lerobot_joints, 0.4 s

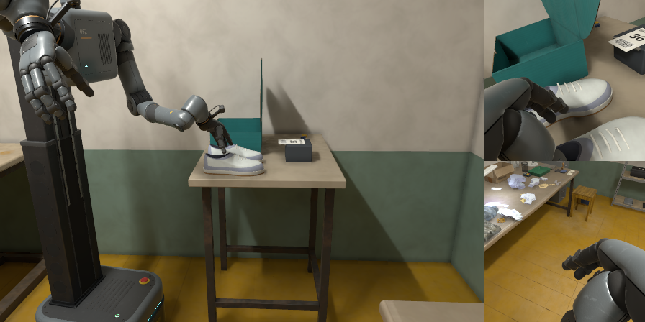R joints 55 125 -75 91 -81 39 -105, 485 -630 1214, 45 21 -87, 25 -96 -10, 96, tips 17 -13 122, 29 106 123, 6 107 125, -18 107 121. L joints 15 -1 -34 79 -34 -103 136, 545 144 908, 37 4 -93, 11 -99 0, 83, tips 17 1 124, 28 -99 126, 6 -98 125, -17 -98 121. Torso joints 792. Base. Camera 941 -1246 1318, -22 93 -31, 97 23 -1
{"right_j1.pos": 54.8, "right_j2.pos": 125.4, "right_j3.pos": -75.2, "right_j4.pos": 91.2, "right_j5.pos": -80.7, "right_j6.pos": 38.9, "right_j7.pos": -104.8, "right_grip.pos": 100, "right_thumb_x.pos": 16.9, "right_thumb_y.pos": -12.7, "right_thumb_z.pos": 121.9, "right_index_x.pos": 29.1, "right_index_y.pos": 106.0, "right_index_z.pos": 123.5, "right_middle_x.pos": 5.6, "right_middle_y.pos": 107.1, "right_middle_z.pos": 124.6, "right_ring_x.pos": -18.0, "right_ring_y.pos": 106.9, "right_ring_z.pos": 121.1, "left_j1.pos": 14.9, "left_j2.pos": -0.9, "left_j3.pos": -33.6, "left_j4.pos": 79.4, "left_j5.pos": -33.7, "left_j6.pos": -102.8, "left_j7.pos": 135.8, "left_grip.pos": 87, "left_thumb_x.pos": 16.8, "left_thumb_y.pos": 1.3, "left_thumb_z.pos": 124.3, "left_index_x.pos": 28.3, "left_index_y.pos": -99.0, "left_index_z.pos": 125.7, "left_middle_x.pos": 5.6, "left_middle_y.pos": -97.7, "left_middle_z.pos": 124.6, "left_ring_x.pos": -17.2, "left_ring_y.pos": -98.2, "left_ring_z.pos": 121.0, "t1.pos": 792.1, "forward.pos": 0.0, "left.pos": 0.0, "turn_left.pos": 0.0}

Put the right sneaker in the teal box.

{"right_j1.pos": 54.8, "right_j2.pos": 125.3, "right_j3.pos": -75.1, "right_j4.pos": 91.2, "right_j5.pos": -80.7, "right_j6.pos": 39.0, "right_j7.pos": -104.8, "right_grip.pos": 100, "right_thumb_x.pos": 16.8, "right_thumb_y.pos": -12.7, "right_thumb_z.pos": 121.9, "right_index_x.pos": 29.1, "right_index_y.pos": 105.9, "right_index_z.pos": 123.5, "right_middle_x.pos": 5.6, "right_middle_y.pos": 107.0, "right_middle_z.pos": 124.6, "right_ring_x.pos": -18.0, "right_ring_y.pos": 106.8, "right_ring_z.pos": 121.1, "left_j1.pos": 15.5, "left_j2.pos": -0.9, "left_j3.pos": -33.1, "left_j4.pos": 76.9, "left_j5.pos": -33.0, "left_j6.pos": -100.7, "left_j7.pos": 136.5, "left_grip.pos": 89, "left_thumb_x.pos": 16.8, "left_thumb_y.pos": 4.7, "left_thumb_z.pos": 123.3, "left_index_x.pos": 28.3, "left_index_y.pos": -98.5, "left_index_z.pos": 124.8, "left_middle_x.pos": 5.6, "left_middle_y.pos": -97.3, "left_middle_z.pos": 124.6, "left_ring_x.pos": -17.3, "left_ring_y.pos": -97.9, "left_ring_z.pos": 121.0, "t1.pos": 792.1, "forward.pos": 0.0, "left.pos": 0.0, "turn_left.pos": 0.0}
